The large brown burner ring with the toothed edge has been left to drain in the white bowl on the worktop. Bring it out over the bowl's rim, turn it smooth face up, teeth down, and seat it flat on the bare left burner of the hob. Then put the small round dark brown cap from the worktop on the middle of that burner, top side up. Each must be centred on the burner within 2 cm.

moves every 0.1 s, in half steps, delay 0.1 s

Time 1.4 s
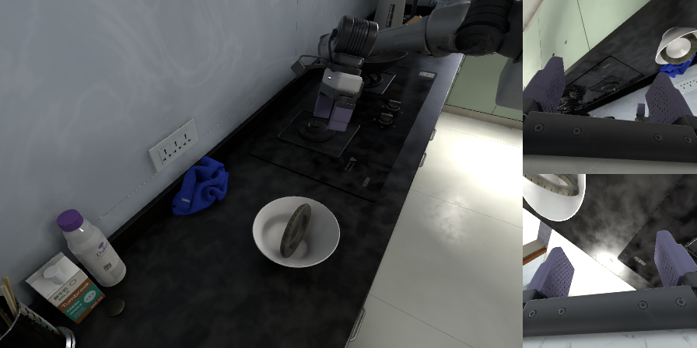C543 R531605397475592469484528595094e551598484 L608598313465589529406468485094e696590276

hold
E490491
E466470
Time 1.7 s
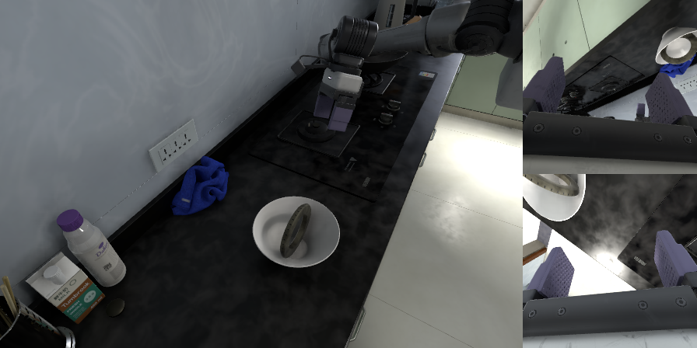C543 R531605397475592469484528595094e551598484 L608598313465589529406468485094e696590276

E437445
E420430
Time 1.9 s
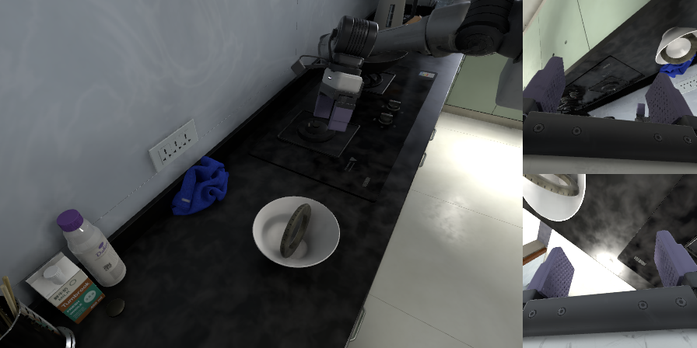C543 R531605397475592469484528595094e551598484 L608598313465589529406468485094e696590276

E424434
E448455
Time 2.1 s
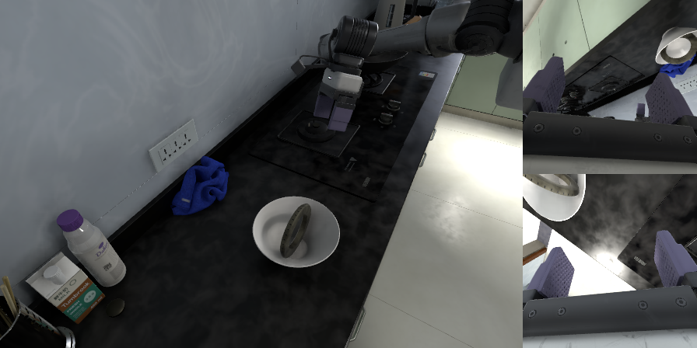C543 R531605397475592469484528595094e551598484 L608598313465589529406468485094e696590276

hold
hold
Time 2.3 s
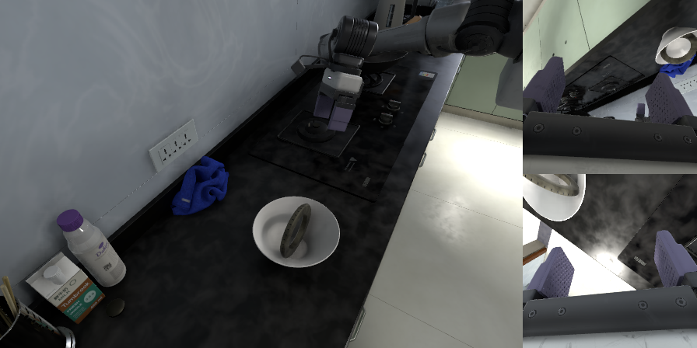C543 R531605397475592469484528595094e551598484 L608598313465589529406468485094e696590276

hold
hold
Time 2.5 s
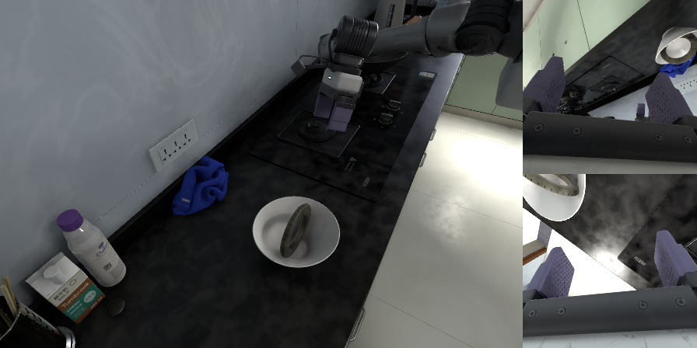C543 R531605397475592469484528595094e551598484 L608598313465589529406468485094e696590276

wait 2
R499502498499504494460
R498506496497510486460
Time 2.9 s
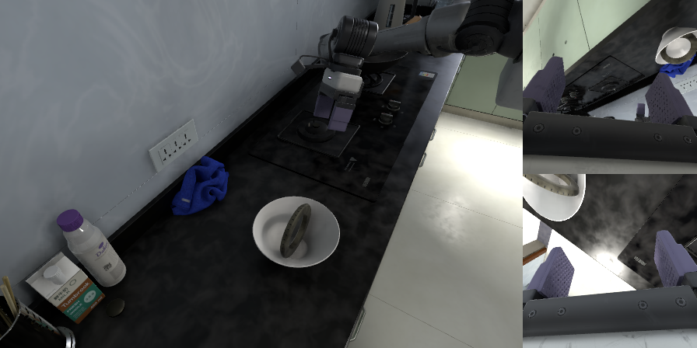C543 R531605397475592469484528595094e551598484 L608598313465589529406468485094e696590276

R498508496496516479460
R497510495496520475500
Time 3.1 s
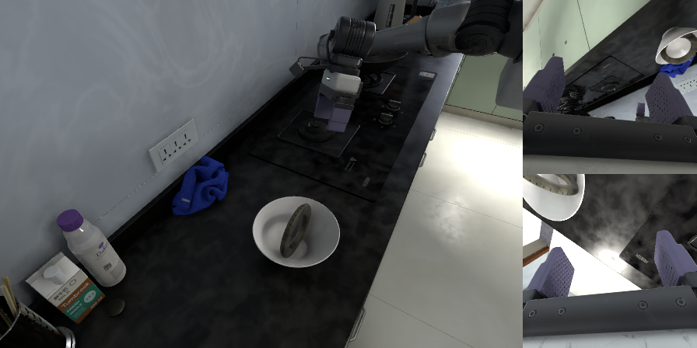C543 R531606396479593469489530595094e551598484 L608598313465589529406468485094e696590276

R497510495497522472460
R496508493498522470500
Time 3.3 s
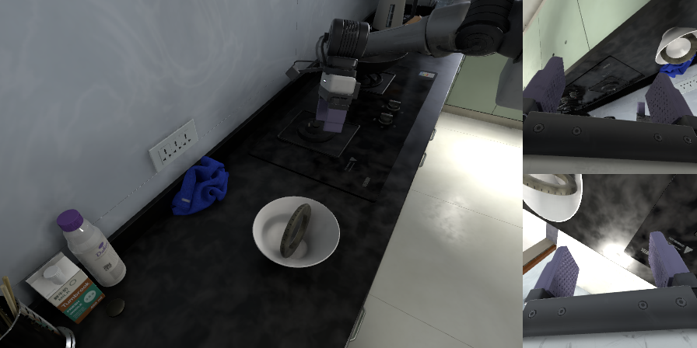C543 R531607396485594469499532595077e550598483 L608598313465589529406468485094e696590276

R498508492498524470500
R498508492498524470500
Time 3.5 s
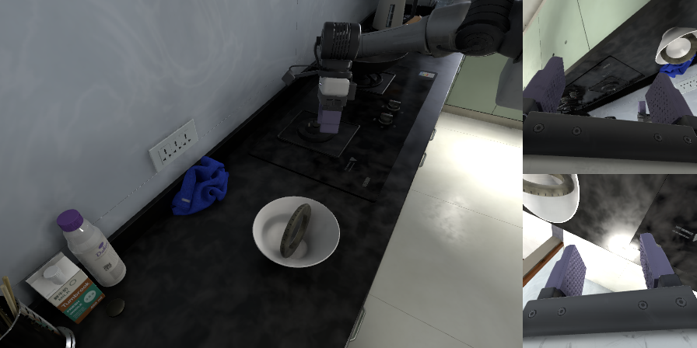C543 R531608395493595469510532594059e549597483 L608598313465589529406468485094e696590276

R496508493499522471500
R495506491501522470500
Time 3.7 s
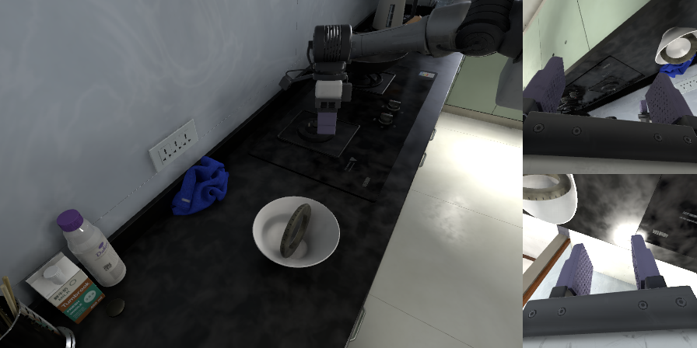C543 R530609394501595468523531592046e548597482 L608598313465589529406468485094e696590276

R495506491501522470500
R495506491501524470500
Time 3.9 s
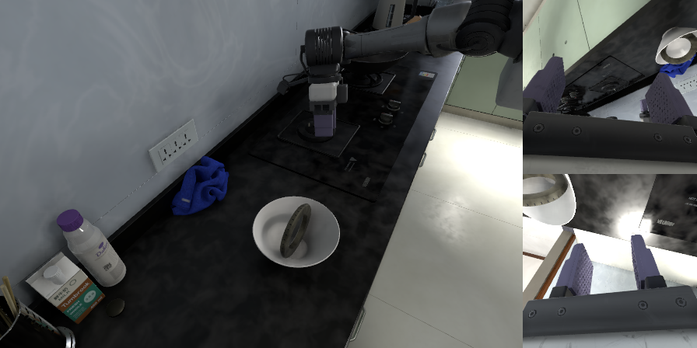C543 R530609393509594468533528590046e547596481 L608598313465589529406468485094e696590276

R495506489502524470500
R495504489502522470500
